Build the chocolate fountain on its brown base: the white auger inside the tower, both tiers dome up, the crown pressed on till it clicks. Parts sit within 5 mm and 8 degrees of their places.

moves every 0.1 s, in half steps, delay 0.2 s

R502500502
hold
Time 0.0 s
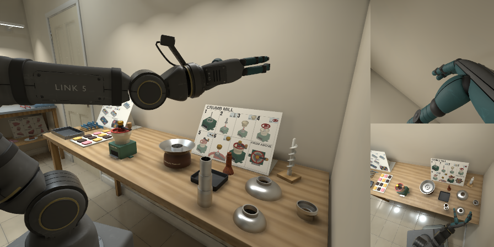C515 R530494356557483580581498442081t513490603i518589604m503590605e408507311

Re496496512
Re493494522
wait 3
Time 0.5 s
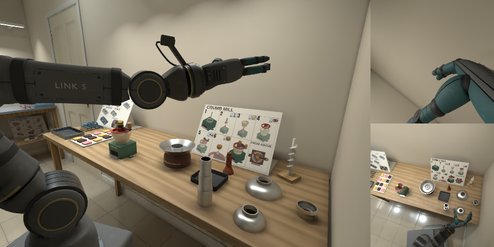C515 R531494356557483580581498442081t513490603i518589604m503590605e407507314

hold
hold
B501500499
B507498491
B519495476
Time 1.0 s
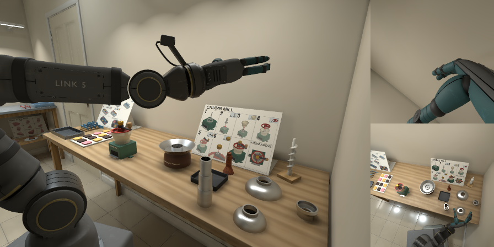C515 R530494356557483580581498442081t513490603i518589604m503590605e407507314

B533490458
B544487443
B550484434
B553483430
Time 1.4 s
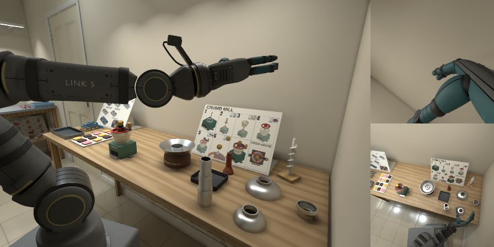C515 R536494355562482576577498437081t513490603i518589604m503590605e411507322

B552483432
B547485438
B538489451
B525493467
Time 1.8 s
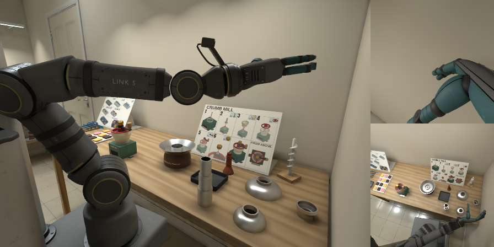C515 R554494351576483563564498423081t513490603i518589604m503590605e424507342

B511497485
hold
hold
hold
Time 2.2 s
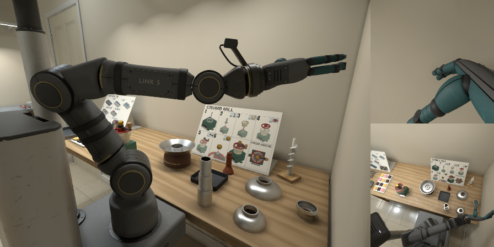C515 R564494348582483555556498417081t513490603i518589604m503590605e433507352

hold
hold
hold
hold
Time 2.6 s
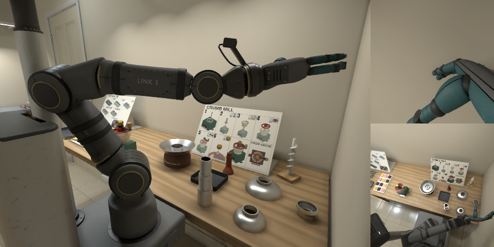C515 R563494348582483555556498417081t513490603i518589604m503590605e433507352

hold
Ri501500500m501500500
Ri502500500
Rm502500500
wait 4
R521500517494498506500t500502501i500495501m500497500
R541498535488496512500t500508501i500489501m500492500
R568496560481494523500t500512501i500486501m500488500
R587496579475494529500t500512501i500488500m500488500
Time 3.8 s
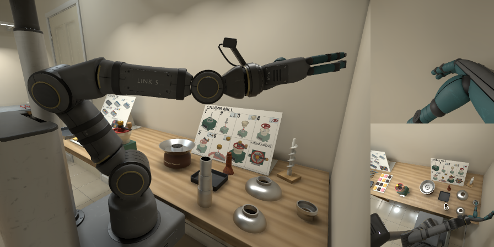C515 R563494348582483555556498417081t513490603i520588605m505589605e433507352

R597496595469492535500i500489500m500488500
R601498603467492537500t500506499i500491500m500488500
R598500607465492539500t500503498i500496500m500493500
R594502609467492539500t500506499i500497500m500495500
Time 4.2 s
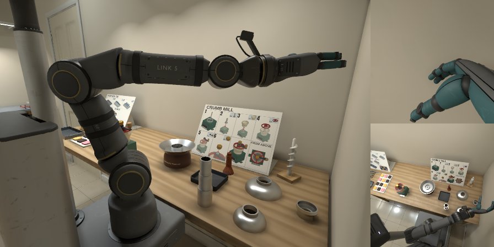C515 R575494358581501559559496419058t513503606i520572605m505575605e443502355

R586506611467490537500t500501500i500498500
R580508613467490537500t500511500i500492499m500493499
R572514616465490537500t500504500i500499500m500498500
R568520616465490537500t500504500
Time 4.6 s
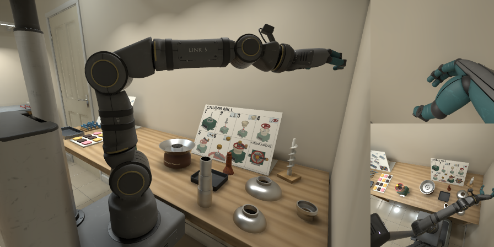C515 R589495375575528560564494423047t513508605i520567606m505567605e460499361

R562534616465490537500
R556550612467492537500
R548572608467492537500
R541592601469492535500
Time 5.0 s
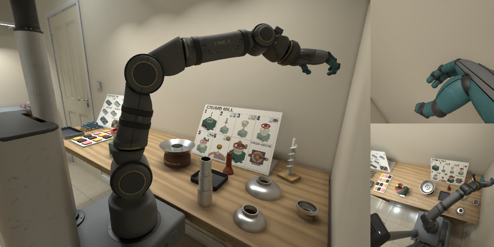C515 R600499392563553556569494428040t513513605i520565606m505565605e478500367

R533612587471492531500
R525626575475492529500
R516634561477494525500
R512638556479494523500
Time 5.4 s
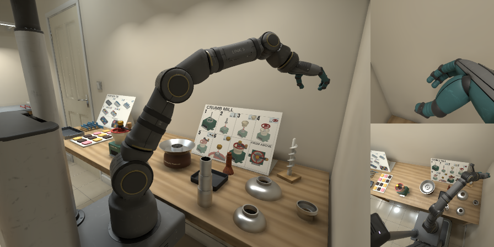C515 R607515409547575547573496432040t513513605i520565606m505565605e496510378

R510638552481494523500
R508630548483494521500
R505608540487496518500
R505582530488498512500
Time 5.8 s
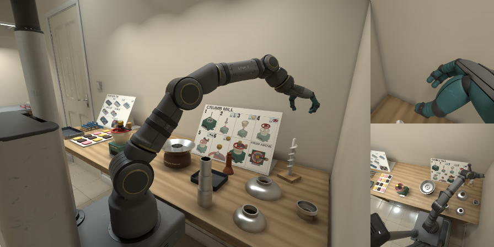C515 R608534417537584540576498435040t513513605i520565606m505565605e500513382

R503550518492498508500
hold
hold
hold
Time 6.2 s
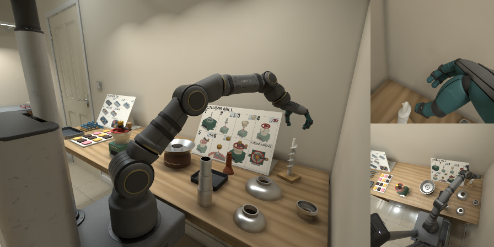C515 R609549422529590534577500436040t513513605i520565606m505565605e504518387

hold
R504516506t500502500i500497500m500497500
R508532514t500505500i500495500m500495500
R513552524i500495500m500495500
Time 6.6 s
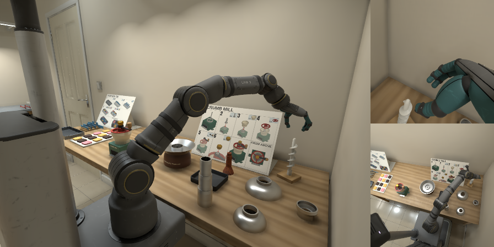C515 R609550423528590534577500436040t513513605i520565606m505565605e504519387

R515562528t500505500i500494500m500495500
R515564526t500505500i500495500m500496500
R515558522t500505500m500497500
R511550516t500504499i500498499m500498499
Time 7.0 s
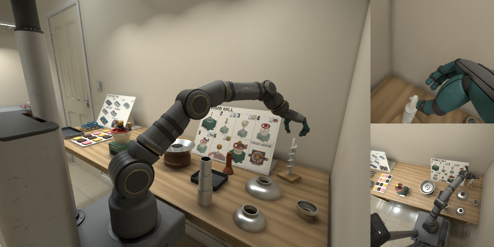C515 R611559426528590534577500437028t513518605i520558606m505559605e506523390

R508542512t500509498i500495499m500495499
R504528508t500501500i501500500m500499500
Ri500501500
hold
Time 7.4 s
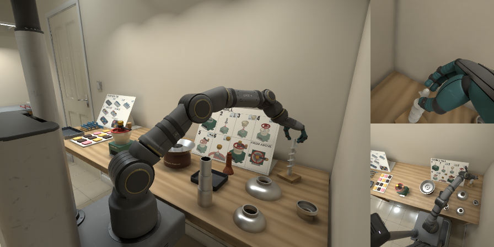C515 R612566429528590534577500436017t513525604i520554605m505555605e508526391

Ri500501500
Rm500501500
hold
Rt500503500i500498500m500497500
Rt500505500i500496500m500495500
Rt500505500i500496500
Rt500505500i500496500m500495500
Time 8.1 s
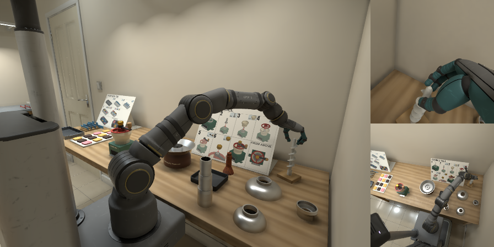C515 R612567429528590534577500436021t513523605i520556605m505556605e508526391

Rt500505500i500496500m500495500
Rt500505500i500496500m500495500
Rt500501500i500496500m500499500
Rt499500499i500495500
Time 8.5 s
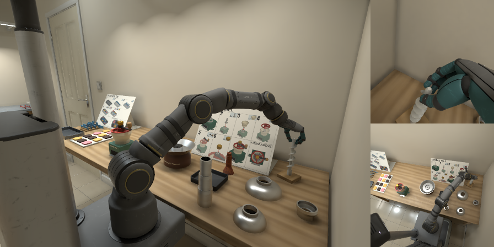C515 R612567429528590534577500436009t513529605i520551605m505550605e508526391

Ri500495500
Rt500504499i499500500m500498499
Rt501509498i499500499m500496498
Rt501511497i499499498m500495498
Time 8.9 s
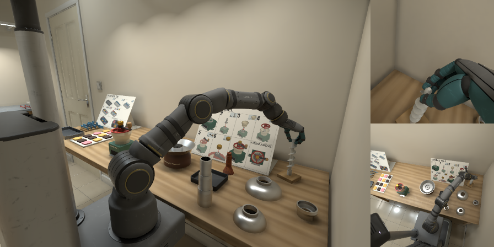C515 R612567429528590534577500436008t513528605i520547606m505550606e508526391

R500496498i499497498
R500478498t501508498
R500456500
R498434500
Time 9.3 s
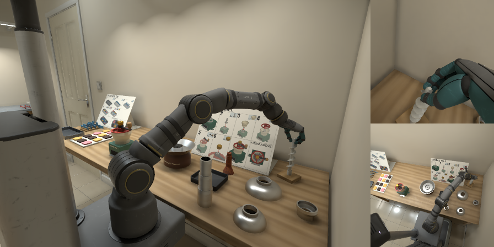C515 R612567429528590534577500436006t513531604i520548605m506549605e508526391

R494420502500498500500t501509497i500496499m499495498
R484398505500494500500
R470384507500490500500
R444384516500486500500m500494498
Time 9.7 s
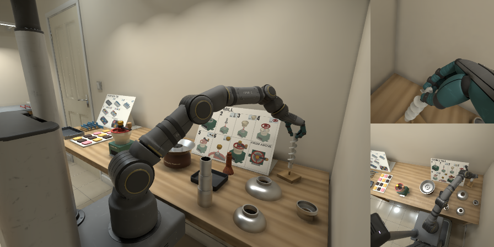C515 R612557429528590534577500437005t513531604i520548605m505549605e508526391

R417400525500482500500
R391432532500480500500
R373462536500478500500t500509497i499495499m500494497
R361484539500478502500t500510497
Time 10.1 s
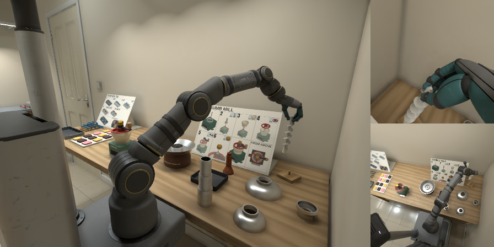C515 R605542431526590535581500442005t514531604i520548605m505549606e505521390

R357496539500478502500
R355500541500478502500m499494497
R355500541500478502500
R355500541500478502500
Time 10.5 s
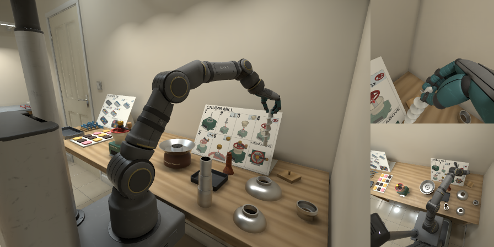C515 R582537438521590539588499453004t514531604i520547605m506549605e484505382

R357500541500478502500
R357500541500478502500
R359500541498478502500
R357500543498478502500
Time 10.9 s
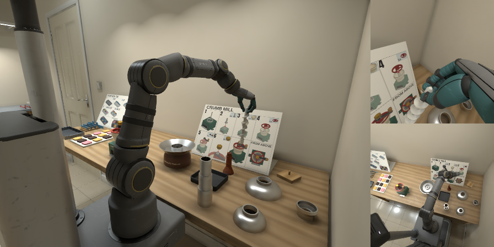C515 R562537444517590541592500462004t514531604i520547605m505549605e474501376

R359500543500478500500
R357500543500478500500
R359500541500478502500
R357500543500478502500
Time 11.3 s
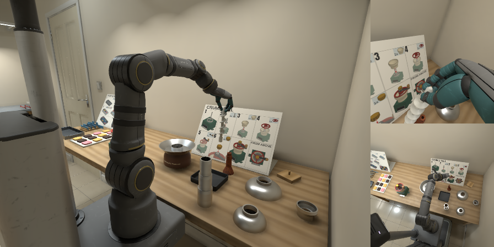C515 R537537451512590543597499474004t514531604i520547605m505549605e465499367

R359500541498478502500
R365492541500478500500
R375488538500480500500t499510497i498496498
R399492531500484502500
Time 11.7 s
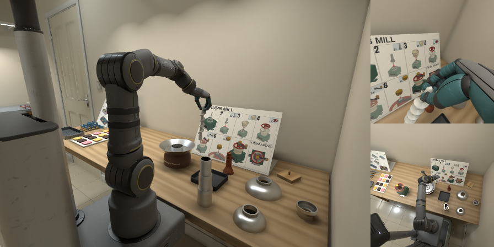C515 R518537457507590544599500484004t514531604i520547605m505549605e462498364

R425500523
R454506514
hold
hold
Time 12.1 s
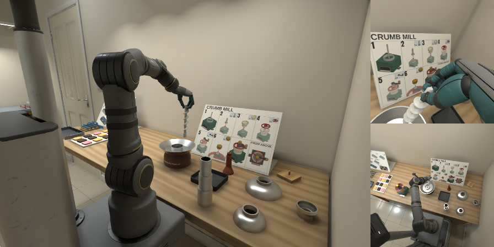C515 R499536463503590544600500494004t513531605i519547605m505549605e460499363

hold
hold
hold
hold
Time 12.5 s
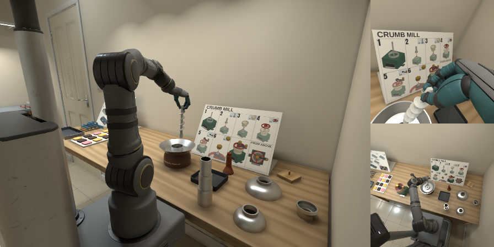C515 R497536463502590544600500494004t513531605i519547605m505549605e460499364

R504498500
R506498500
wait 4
R498504502498492498500t499510496
R492508506496486496500
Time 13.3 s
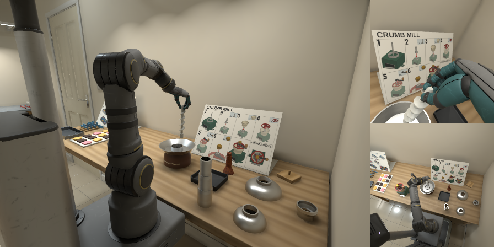C515 R497536463502590544600500494004t513531605i519547605m505549605e460499364

R488510508494478496500
R484512511492476494500
R484514511492474494500
R484514511492472494500
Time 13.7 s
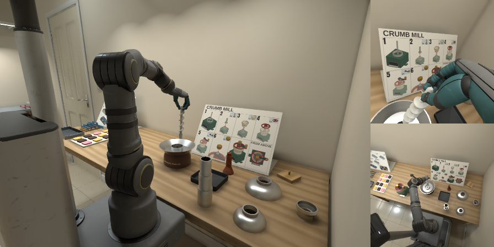C515 R496537464501591542600499502004t513531604i519547605m505549605e460499363

R484514511492472494500
R484514511492472496500
R482516513492472494500
R482520511492472496500
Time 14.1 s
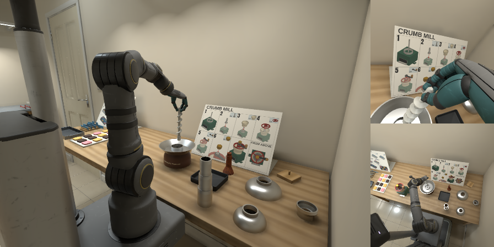C515 R493540466498593537598495518004t513531604i519547605m505549605e460499363

R486528508494478496500
R494536504
R498530502
hold
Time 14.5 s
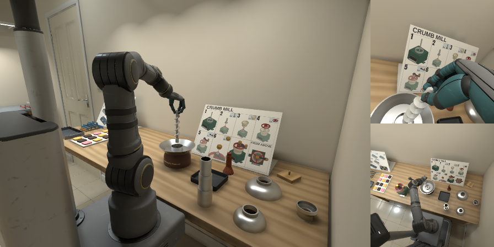C515 R490543467495594533595494530004t513531604i519547605m505549605e460499363

hold
R502502500t499509497
hold
hold
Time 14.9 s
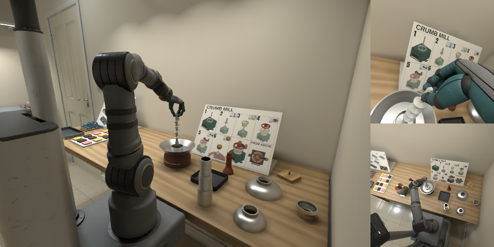C515 R490546467495594533595494531004t513531604i519547605m505549605e460499363

R504500500500494500500
R506502498500484500500
R506506496500478500500
R504510496
R504512498
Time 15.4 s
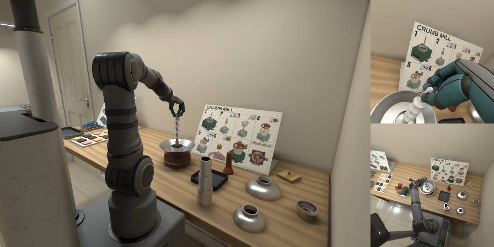C515 R490547467494594533594494534004t512531604i519547605m505549605e460499363

R502514500
R502514500
R502514500
R502514500
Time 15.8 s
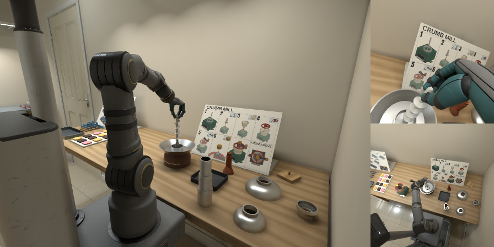C515 R490548467492594532591494541004t512531604i519547605m505549605e460499361

R502514500
R502514500
R502514500
R502512500
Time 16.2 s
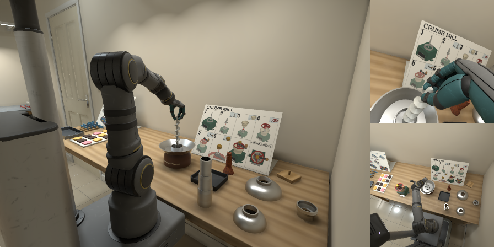C515 R490551467492594532591494541004t512531604i519547605m505549605e460499361

hold
hold
R502498500
hold
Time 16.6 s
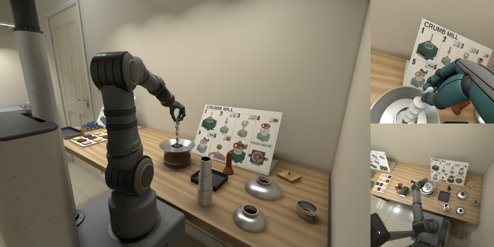C515 R490552467492594532591494541004t512531604i519547605m505549605e460499362

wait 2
R502500500
hold
Rt499504499i500498499m500497499
Rt499500500i500499500m500499500
Rt500499500i500501500m500501500
Rt500499500i500502500m500502500
Rt500498500i500503500m500503500
Rt500497500i500503500m500503500
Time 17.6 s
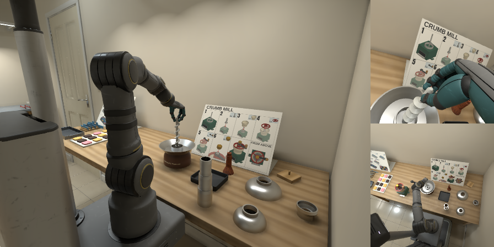C515 R490552467492594532591494541007t512529605i520548605m505550606e460499361

Rt500492500i500508500m500508500
Rm500506500
hold
hold
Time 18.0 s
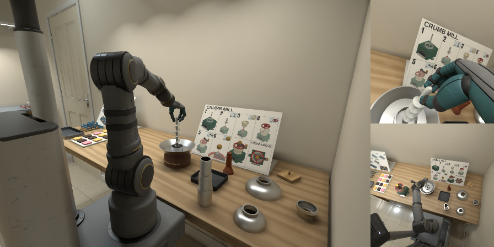C515 R490552467492594532591494541017t512525605i520553605m505555606e460499361

hold
Rm501500500
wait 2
R504478494500502500500t501495500i500506500m500505500
R507460484500506500500t501489500i500511500m500510500
R511456466500518500500t500484500i500516500m500515500
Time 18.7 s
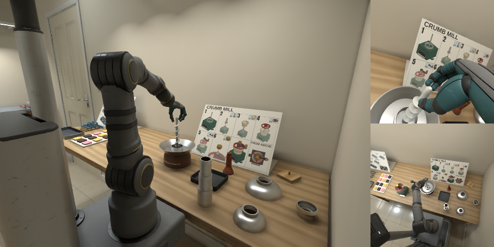C515 R490552467492594532591494541024t512521605i520557605m506558606e460499361

R514472449500530502500t500484500i500516500m500516500
R516490435500540502500
R516502429500548502500
R518510425500550502500
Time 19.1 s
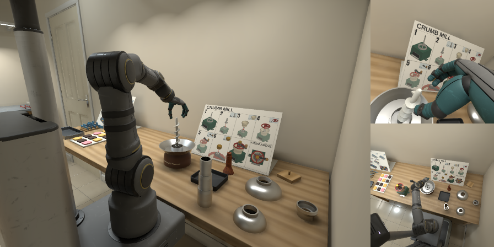C515 R492547461495594533595494531057t513505605i520575605m506574606e458499357

R518512425500552502500
R518512427500552502500
R518514427500552502500
R518514427500552502500
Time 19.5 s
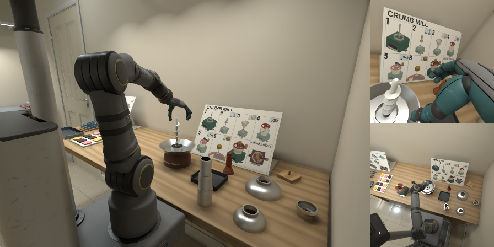C515 R494548451501594534599495509064t513501605i520578605m506578606e455500353

R518514427500552502500
R518514427498552502500
R518512427498552502500
R518514427498552502500
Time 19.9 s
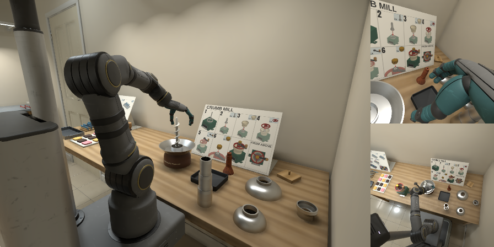C515 R497550439511594533597497478064t513501605i520578605m506578606e452501349

R516512427500552502500
R518512427500552502500
R518514427500552502500
R518514429500552502500
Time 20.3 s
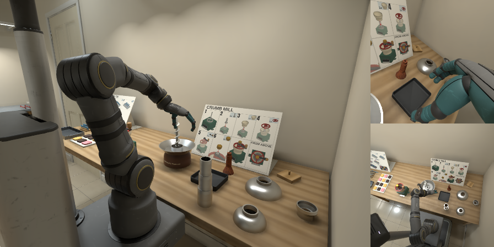C515 R499552429517594529589497455064t513501605i520578605m506578606e450502348

R518514429500552502500
R518512429498552502500
R518512429498550502500
R518514427498552502500
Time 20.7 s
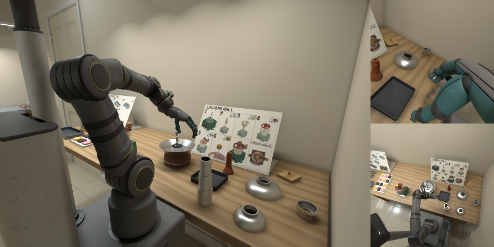C515 R502554417524594524573499432064t513501605i520578605m506578606e448502347

R518514427500552502500
R518514427500552502500
R518514429500550502500
R518512431500550502500e498500504
